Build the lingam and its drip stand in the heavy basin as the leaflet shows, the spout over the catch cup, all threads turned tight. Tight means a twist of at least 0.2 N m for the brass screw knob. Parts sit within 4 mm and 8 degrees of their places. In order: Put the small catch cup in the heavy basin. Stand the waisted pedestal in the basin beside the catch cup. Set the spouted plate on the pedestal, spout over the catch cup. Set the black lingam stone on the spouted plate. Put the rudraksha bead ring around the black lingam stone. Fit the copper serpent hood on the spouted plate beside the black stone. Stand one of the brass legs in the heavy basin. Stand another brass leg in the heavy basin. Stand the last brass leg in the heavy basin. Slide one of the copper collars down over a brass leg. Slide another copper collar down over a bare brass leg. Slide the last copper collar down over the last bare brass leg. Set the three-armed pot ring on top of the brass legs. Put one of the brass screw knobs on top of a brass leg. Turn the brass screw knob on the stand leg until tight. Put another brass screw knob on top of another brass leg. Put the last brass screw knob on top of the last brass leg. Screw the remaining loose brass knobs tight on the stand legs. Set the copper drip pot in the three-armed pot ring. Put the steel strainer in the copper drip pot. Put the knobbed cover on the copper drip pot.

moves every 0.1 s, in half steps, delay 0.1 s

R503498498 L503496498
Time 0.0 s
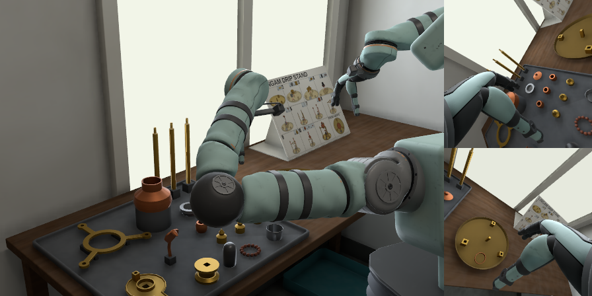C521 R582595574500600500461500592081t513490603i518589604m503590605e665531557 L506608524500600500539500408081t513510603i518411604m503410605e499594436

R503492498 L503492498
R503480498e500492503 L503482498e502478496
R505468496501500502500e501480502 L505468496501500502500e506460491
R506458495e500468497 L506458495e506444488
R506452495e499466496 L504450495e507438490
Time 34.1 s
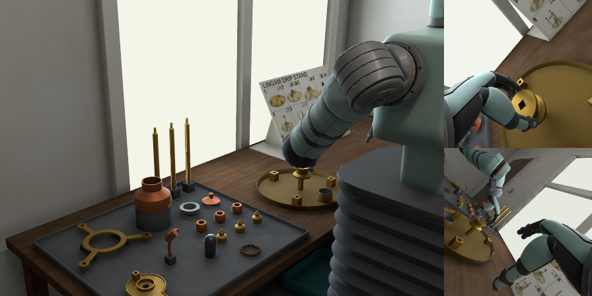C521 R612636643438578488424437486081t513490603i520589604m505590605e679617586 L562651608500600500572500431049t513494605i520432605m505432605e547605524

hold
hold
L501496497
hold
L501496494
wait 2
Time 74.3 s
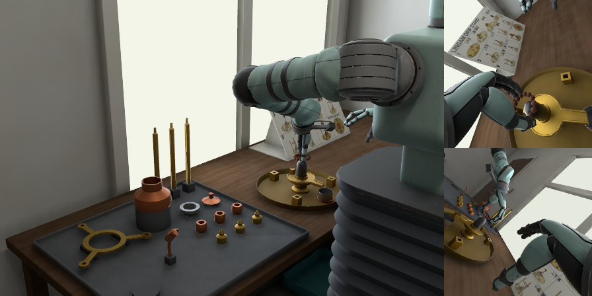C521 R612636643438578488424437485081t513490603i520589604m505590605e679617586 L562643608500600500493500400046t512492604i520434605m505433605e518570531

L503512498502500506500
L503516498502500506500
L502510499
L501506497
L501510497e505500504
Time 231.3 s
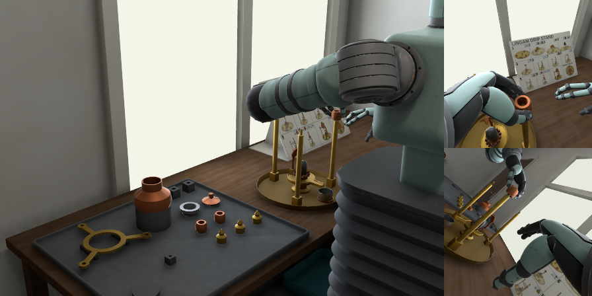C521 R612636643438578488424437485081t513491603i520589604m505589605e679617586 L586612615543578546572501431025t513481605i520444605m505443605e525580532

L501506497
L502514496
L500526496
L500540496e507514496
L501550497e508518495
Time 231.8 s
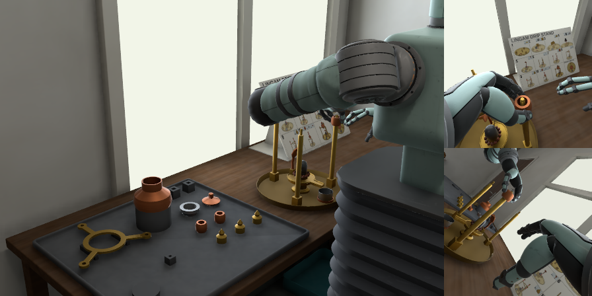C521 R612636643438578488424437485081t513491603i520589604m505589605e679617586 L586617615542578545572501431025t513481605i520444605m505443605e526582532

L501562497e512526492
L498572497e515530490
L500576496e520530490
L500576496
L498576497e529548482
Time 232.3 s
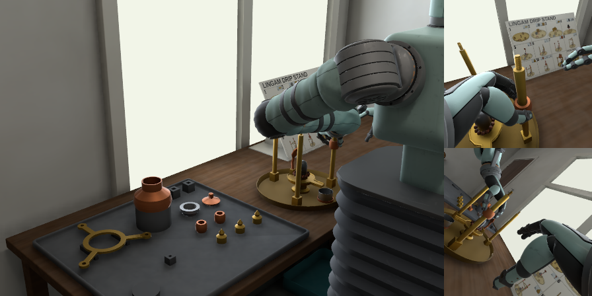C521 R612636643438578488424437485081t513491603i520589604m505589605e679617586 L586637615542578545572501431025t513481605i520444605m505443605e530589529

L500574496
L500566496
L500554496
L498542497
L501530497
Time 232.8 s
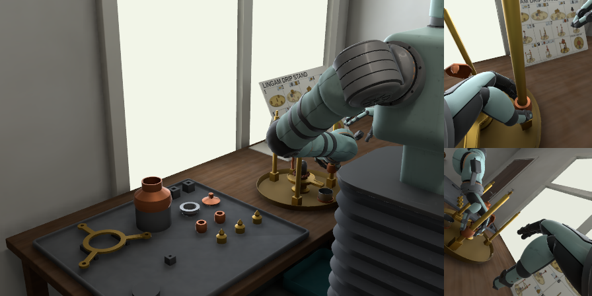C521 R612636643438578488424437485081t513491603i520589604m505589605e679617586 L586656615543578545572501430025t513481605i520444605m505443605e537599525

L501518497e516518492
L499508498e512516490
hold
hold
hold
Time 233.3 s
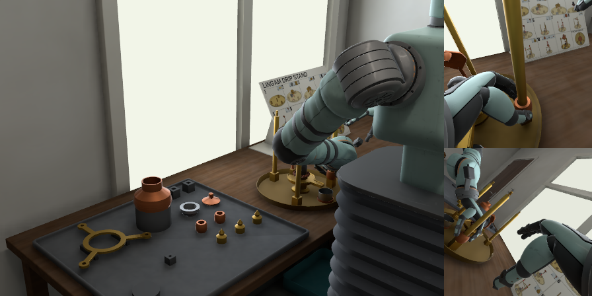C521 R612636643438578488424437485081t513491603i520589604m505589605e679617586 L586661615542578545572501431025t513481605i520444605m505443605e541603524

hold
hold
L500496496
hold
hold
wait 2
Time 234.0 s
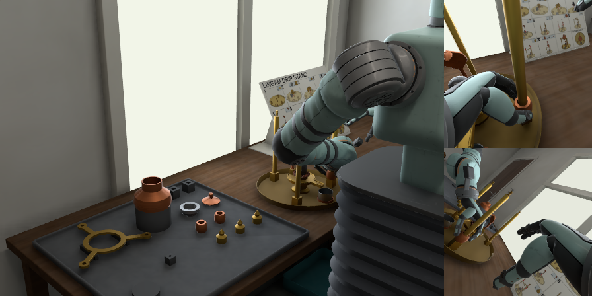C521 R612636643438578488424437485081t513491603i520589604m505589605e679617586 L586661615542578545572501431025t513481605i520444605m505443605e541603523

hold
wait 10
Lt501484496i499509498
Lt501493498i500504499m500503499
Lt500501500i500499500m500499500
Lt500501500
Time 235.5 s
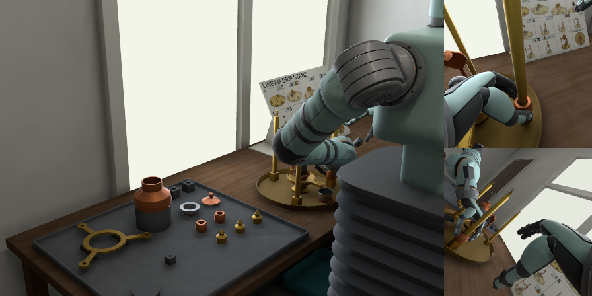C521 R612636643438578488424437485081t513491603i520589604m505589605e679617586 L586661615542578545572501431026t512482604i521444606m505443605e541603523

Lt500501500i499498500m500498500
Lt500502500i500498500m500498500
Lt500503500i500496500m500496500
Lt500506500i500491500m500493500
Lt500504500i500493500
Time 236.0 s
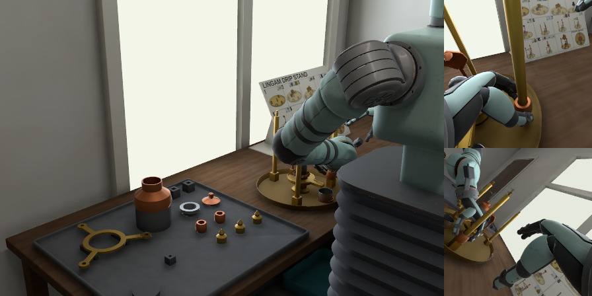C521 R612636643438578488424437485081t513491603i520589604m505589605e679617586 L586660615542578545572501431033t512485605i520439606m505439605e541603523

hold
hold
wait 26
L495486492
L487472484t501502500i500498500m500498500
L481458479
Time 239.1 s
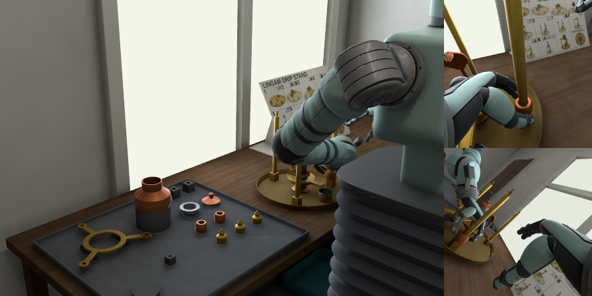C521 R612636643438578488424437485081t513491603i520589604m505589605e679617586 L586659614542578545572501431042t512488605i520434606m505434605e540603523

L480444477m500498500e458486487
L485430484t500501500e461478494
L492416491e468474502
L500404496e473472510
L502396499e478468514
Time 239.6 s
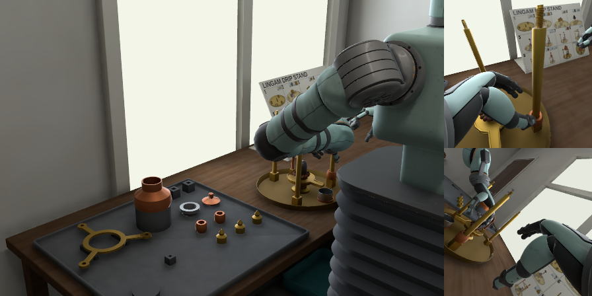C521 R612636643438578488424437485081t513491603i520589604m505589605e679617586 L581643610542578545572501431046t513490605i520432606m505432605e529598520

L500394500e482466516
L501392497e484464520
L496394493e484464520
L488400489e480462513
L461424473497500502500
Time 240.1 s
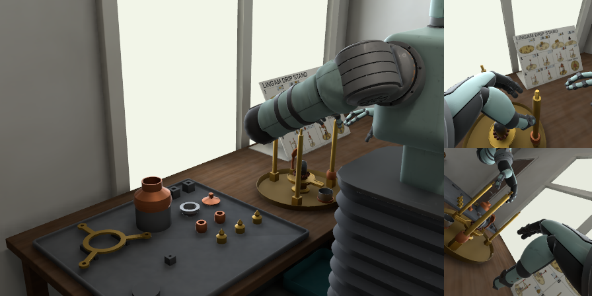C521 R612636643438578488424437485081t513491603i520589604m505589605e679617586 L581615610542578545572501431046t513490605i520432606m505431605e523589524

L436454456495500503500
L420484447496500505500
L413504442494500506500e439486432
L411512441493500504500e439482425
L414512441493500504500e446482421
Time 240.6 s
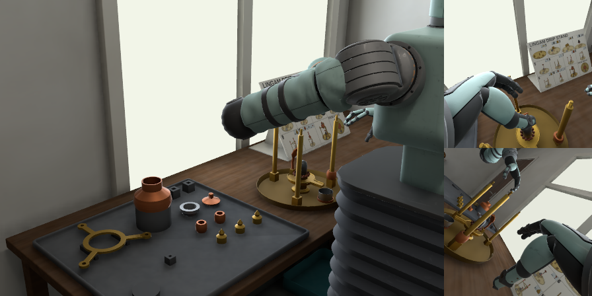C521 R612636643438578488424437485081t513491603i520589604m505589605e679617586 L564605598540581542572501430046t513490605i520432606m505431605e510583513

L414512441494500506500e454480418
L413512442494500506500
L413512442492498505500
L414512441492498505500
L413512442493500504500
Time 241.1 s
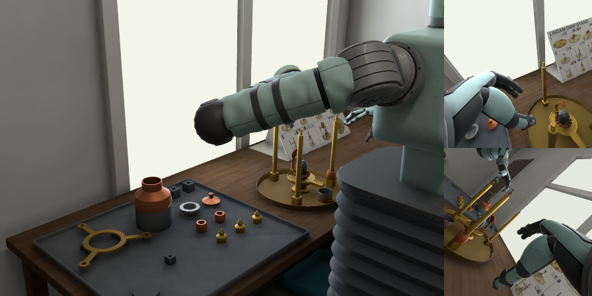C521 R612636643438578488424437485081t513491603i520589604m505589605e679617587 L540609583535586538572501431046t513490605i520432606m505431605e497578489

L413512442493500504500
L415514443494500506500e489460421
L418520443496502505500
L423538447498504501500
L430556455501504497500
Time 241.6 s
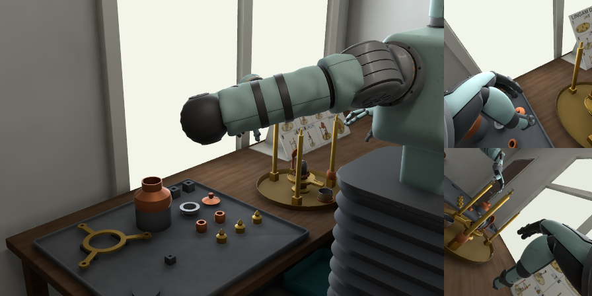C521 R612636643438578488424437485081t513491603i520589604m505589605e679617587 L516614567532589533572500430046t513490605i520432606m505431605e493568466

L447574465506506494500
L460588476509510492500
L472596482510510489500
L480598487511510488500
L486592490511510488500
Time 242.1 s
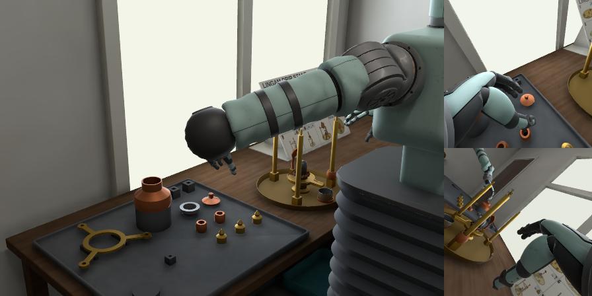C521 R611636643438578488424437485081t513491603i520589604m505589605e679617587 L502635559540585535566499425046t513490605i520432606m505431605e496573456

L488580493510508489500
L490564495507506493500
L491548494506506494500
L494532494504504495500
L495520496
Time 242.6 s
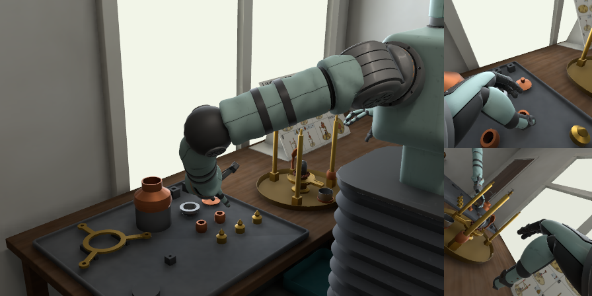C521 R611636643438578488424437485081t513491603i520589604m505589605e679617587 L499656557551577538560500420046t513490605i520432606m505431605e494574468

L499510498
L501500497500500500500
hold
hold
hold
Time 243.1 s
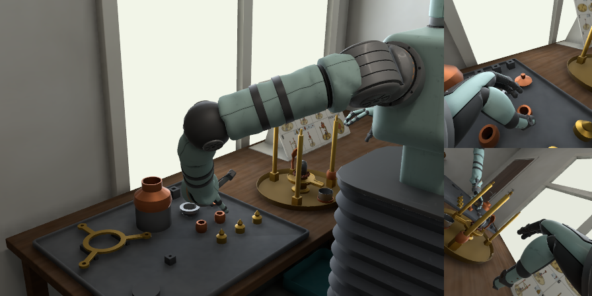C521 R611636643438578488424437485081t513491603i520589604m505589605e679617586 L498660556552577538559500419046t513490605i520432606m505431605e494574471

hold
hold
L502498499
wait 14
L502508499
L502518499
L502524499
L501526497t500497500i500503500m500503500
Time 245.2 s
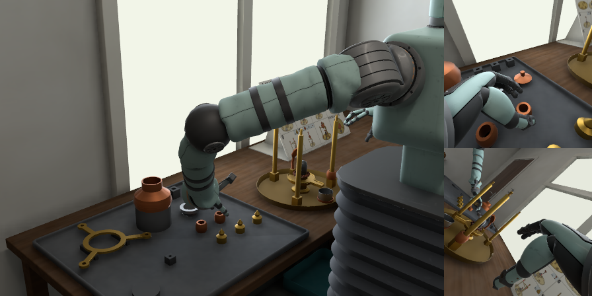C521 R611636643438578488424437485081t513491603i520589604m505589605e679617587 L498663557552577538559500419046t513490605i520432606m505431605e495575473

L502522499t500495500i500505500m500505500
L500514500t500495500i500505500m500505500
L501506497t500495500i500506500m500505500
Lt500496500i500507500m500505500
Lt500496500i500507500m500505500
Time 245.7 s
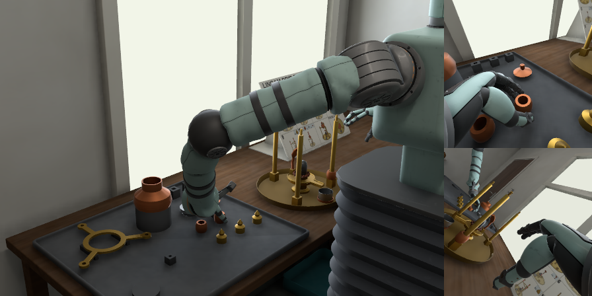C521 R611636643438578488424437485081t513491603i520589604m505589605e679617587 L498668556552577538559500419034t513484605i520439606m505438605e496579475

Lt500496500i500507500m500505500
Lt500495500i500501499m500505500
Lt499500500m500505500
Lt500495499i499506499m500501499
Lt501489497i499509498m500504498
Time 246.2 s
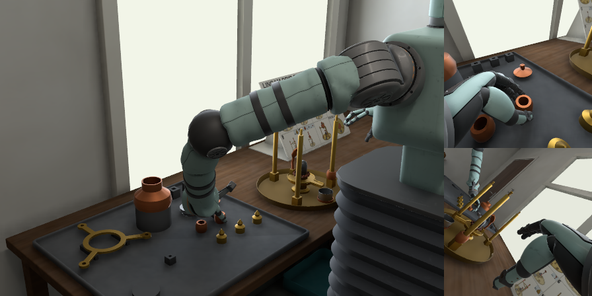C521 R611636643438578488424437485081t513491603i520589604m505589605e679617587 L498668556552577538559500419028t513483605i520442605m505443606e496579475

Lt501482495i499511497m500506497
Lt501482495
Lm499507498
Li498510498
Lt502483496
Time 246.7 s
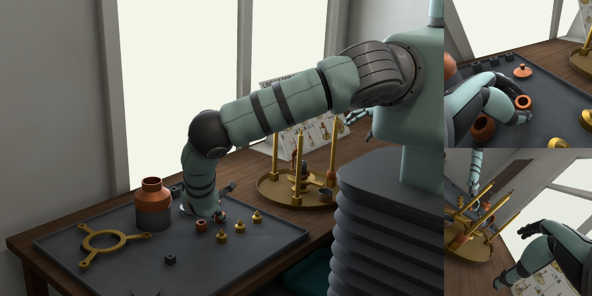C521 R611636643438578488424437485081t513491603i520589604m505589605e679617587 L498668556552577538559500419025t513481604i521444605m505443605e496579475

hold
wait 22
L500482500
L502464499
L502442499
L503424501
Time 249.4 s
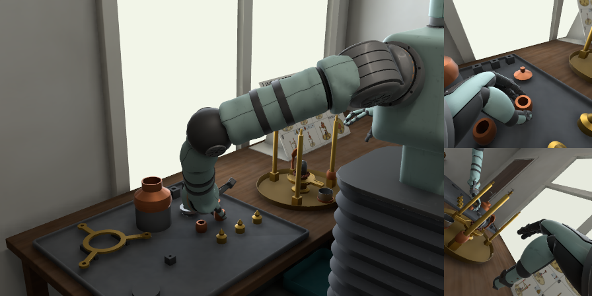C521 R611636643438578488424437485081t513491603i520589604m505589605e679617587 L498664557552577538559500419025t513481604i521445606m505443605e495577473

L509408506
L512398511
L513392516
L515392519
L516392521
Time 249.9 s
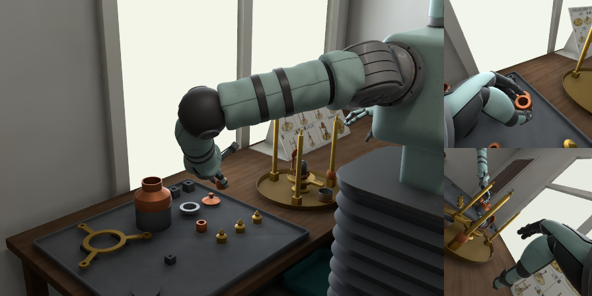C521 R611636643438578488424437485081t513491603i520589604m505589605e679617587 L500639559551577538559500420025t513481604i521445606m505443605e492564464

L519392521
L523398528e495438510
L529406538
L539424556
L550444573
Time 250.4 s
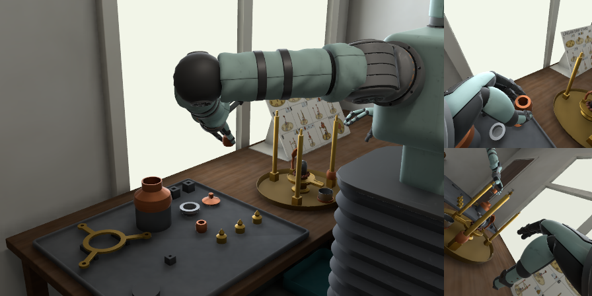C521 R611636643438578488424437485081t513491603i520589604m505589605e679617587 L505612567551577538559500420025t513481604i521445606m505443605e491549464

L555468581
L557486587
L558494589
L558496586e513526594
L560496585e521522596
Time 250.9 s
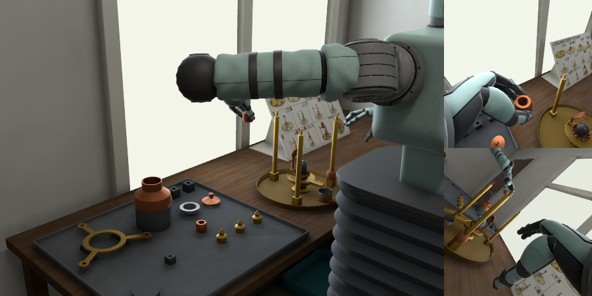C521 R611636643438578488424437485081t513491603i520589604m505589605e679617586 L519604590552577537559499419025t513481604i521445606m505443605e491555485

L559496588e529522596
L557496587e535520591
L556498583e540516588
L551496574e543508582
L542502561
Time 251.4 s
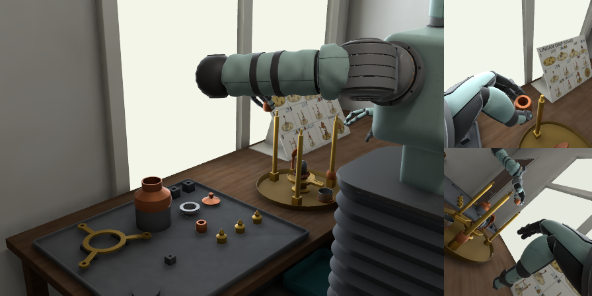C521 R612636643438578488424437485081t513491603i520589604m505589605e679617586 L535604614552577537559499419025t513481604i521445606m505443605e499559511

L527516542503500501500t503483496i498511497m501507497
L514530522
L504530507
L501522497
L500510496
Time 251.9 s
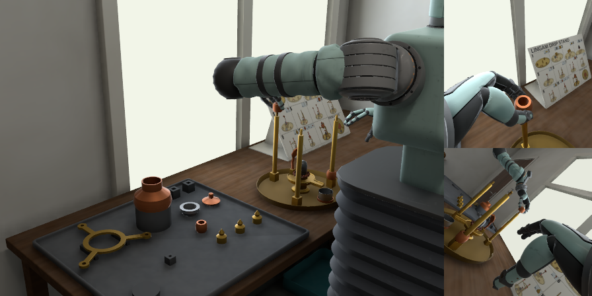C521 R612636643438578488424437485081t513491603i520589604m505589605e679617586 L542609626552577538559500419025t513482604i520445606m506444605e507564521

hold
hold
L500498496
hold
hold
hold
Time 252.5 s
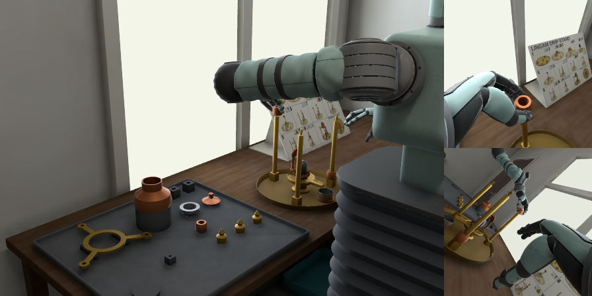C521 R612636643438578488424437485081t513491603i520589604m505589605e679617586 L542611625552577538559500419025t513482604i520445606m506444605e507565521

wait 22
L499498498502500496500
L498500501504500495500
hold
hold
L500496496
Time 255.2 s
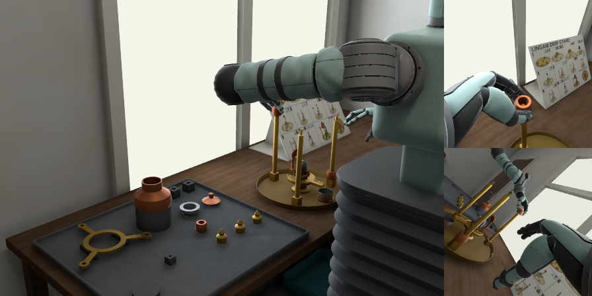C521 R612636643438578488424437485081t513491603i520589604m505589605e679617586 L542612626554575539559500419025t513482604i520445606m506444605e507566521

hold
hold
L501496497
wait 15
Li498510497m499506498
hold
hold
L501498497
L501500497
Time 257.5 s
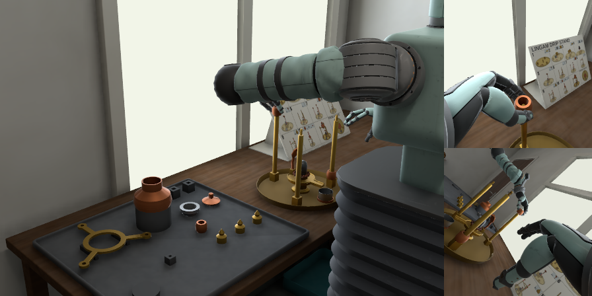C521 R612636643438578488424437485081t513491603i520589604m505589605e679617586 L542612626554575539559500419025t513481604i520445606m505444605e507566521

L500502496
L500506496
L501516497
L501526497
L501538497
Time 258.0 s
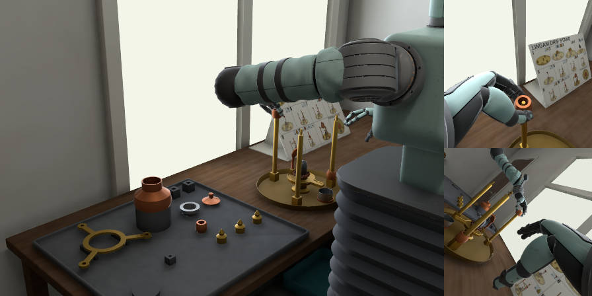C521 R612636643438578488424437485081t513491603i520589604m505589605e679617586 L542615626554575539559500419025t513481604i520445606m505444605e508568521

L500550496
L501562497
L501572497e525540505
L501576497e529540508
L500576496e532542508
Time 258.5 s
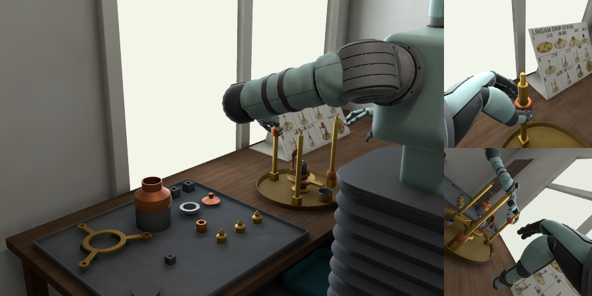C521 R612636643438578488424437485081t513491603i520589604m505589605e679617586 L542631626554575539559500419025t513481604i520445606m505444605e513578521

L498576497t501483496i499510497e537540509
L499574498e540536514
L501566497e539530515
L501554497e537522517
L499542498
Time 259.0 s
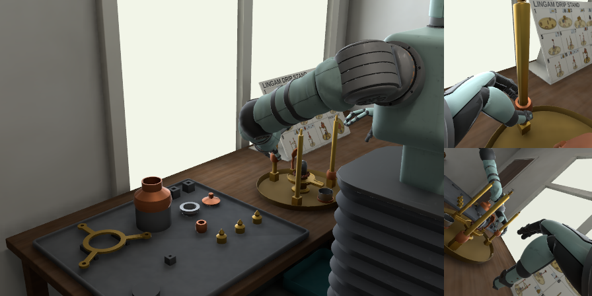C521 R612636643438578488424437485081t513491603i520589604m505589605e679617586 L542652626554575539558500419025t512481604i520445606m505444605e522588524

L498530497
L500518496
L501508497
hold
hold
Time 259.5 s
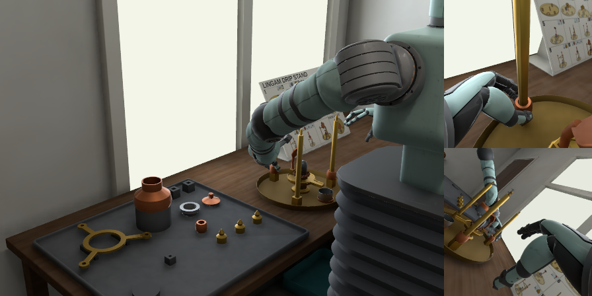C521 R612636643438578488424437485081t513491603i520589604m505589605e679617586 L542661626554575539559500419025t512482604i520445606m505444605e529590527

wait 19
Lt502485496i499508497m500505498
Lt501494499i499504499m500502499
Lt500501500i500499500m500499500
Lt500501500m500499500
Lt500501500i500498500m500498500
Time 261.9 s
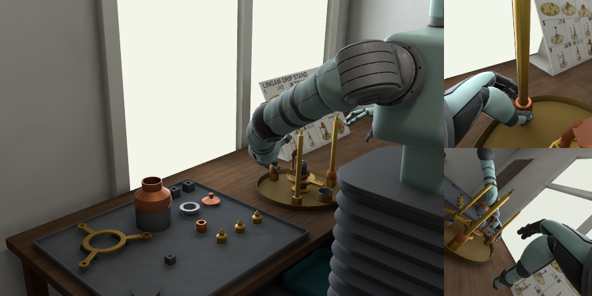C521 R612636643438578488424437485081t513491603i520589604m505589605e679617586 L542661626554575539559500419028t513483605i521444606m505443605e529590528

Lt500502500i500498500m500498500
Lt500504500i500495500m500496500
Lt500507500i500490500m500492501
Lt500504500
Lt500501500i499495499
Lm500498500
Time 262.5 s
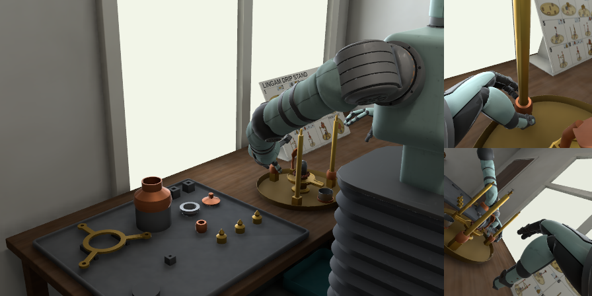C521 R612636643438578488424437485081t513491603i520589604m505589605e679617586 L542661626554575539559500419043t512489605i521433606m505434606e529590528

hold
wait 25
L493486490
L485474484
L472460475
L462446467t500502500i500499501m500498500
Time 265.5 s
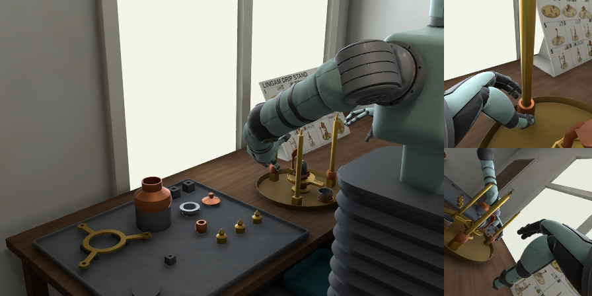C521 R612636643438578488424437485081t513491603i520589604m505589605e679617586 L540658625553575539559500419043t513488605i520433605m505433606e525590525

L459440455500500500500
L456442443497498502500t500501500i500499500
L456448428496496505500e435470430
L457454418494496506500e440470422
L456458414493496504500e447468422
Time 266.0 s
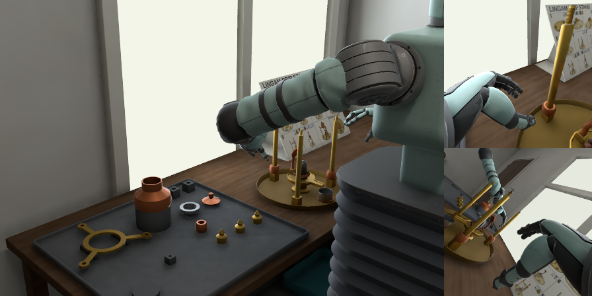C521 R612636643438578488424437485081t513491603i520589604m505589605e679617586 L528644612550577539561501421046t512490605i520432605m505431606e507584508

L457458411493496504500e454462422
L457458411493496507500e460454423
L455458412493494507500e465450425
L456460414492494505500
L456460414492496505500
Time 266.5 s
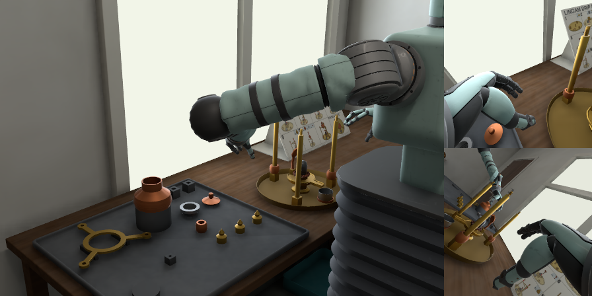C521 R612636643438578488424437485081t513491603i520589604m505589605e679617586 L515633588542583537565501424046t512490605i520432605m505431606e495574486

L456458414493496507500
L456458414493496507500
L456460414492494505500
L455466412493494504500
L453486413
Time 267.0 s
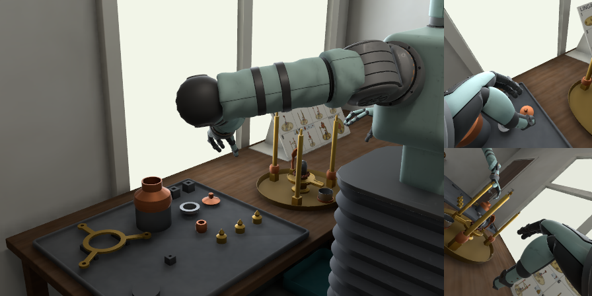C521 R611636643438578488424437485081t513491603i520589604m505589605e679617586 L503622565535588534569500428046t512490605i520432605m505431606e492559465

L452512419e513462439
L457548437502506496500
L467578460506510491500
L476594477508510487500
L480596487511510488500
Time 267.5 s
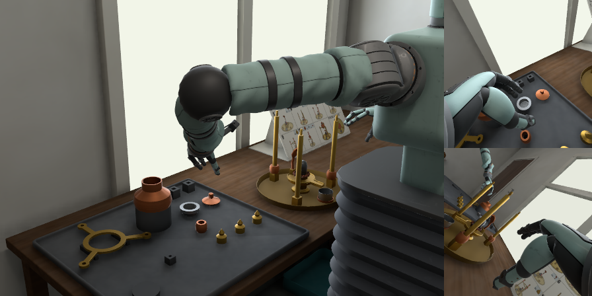C521 R612636643438578488424437485081t513491603i520589604m505589605e679617587 L491630547538586534567500426046t512490605i520432605m505431606e494554452

L485588491510510489500
L487576492508508490500
L490562492507506493500
L493550493506504494500
L495534496504502495500
